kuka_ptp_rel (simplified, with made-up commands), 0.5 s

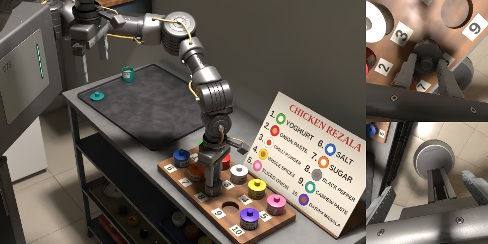R joints 145 1 -93 112 -61 49 -147, 316 24 497, 0 0 -100, 0 -100 0, 110. L joints 87 16 -114 72 -65 5 130, 589 179 82, -1 0 -100, -31 -95 0, 34. Torso joints 830. Base. Camera 848 -1033 1110, -23 80 -56, 96 28 0

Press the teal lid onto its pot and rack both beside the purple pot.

R: PTP_REL {A1 -0.07, A2 -0.05, A3 -0.12, A4 -0.10, A5 -0.01, A6 -0.03, A7 -0.14}
L: PTP_REL {A1 4.65, A2 13.16, A3 1.60, A4 23.92, A5 -2.89, A6 -5.16, A7 8.82}
